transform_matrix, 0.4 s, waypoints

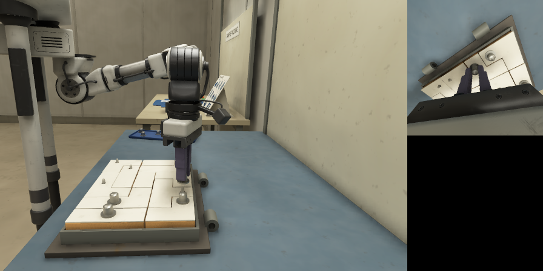R 433 -515 96, 0 0 -100, -64 -76 0, 16. Base. Camera 243 -1010 316, 42 87 -25, 91 -42 3
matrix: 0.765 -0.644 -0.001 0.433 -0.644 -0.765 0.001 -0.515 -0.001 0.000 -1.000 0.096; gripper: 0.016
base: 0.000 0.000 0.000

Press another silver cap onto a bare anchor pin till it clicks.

matrix: 0.765 -0.644 -0.001 0.433 -0.644 -0.765 0.001 -0.515 -0.001 -0.001 -1.000 0.087; gripper: 0.000
